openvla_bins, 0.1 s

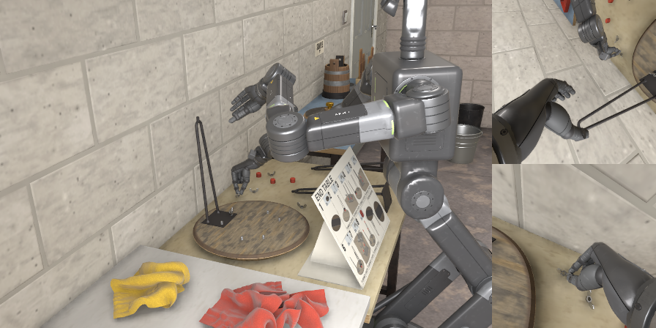R -25 101 1887, -9 97 22, -86 -19 48, 0, tips 15 39 124, 17 53 126, 7 43 68, -10 41 60, -21 40 55. L -34 -147 1578, -79 56 25, -14 22 -96, 81, tips 15 2 124, 21 -95 125, 4 -94 125, -12 -95 122, -28 -96 107. Base. Camera 818, -4 -93 -37

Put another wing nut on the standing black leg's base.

127 124 114 128 129 128 0 128 128 128 128 128 128 128 128 128 128 128 128 128 128 128 128 128 128 128 128 128 215 128 128 128 128 128 128 128 128 128 128 128 128 128 128 128 128 128 128
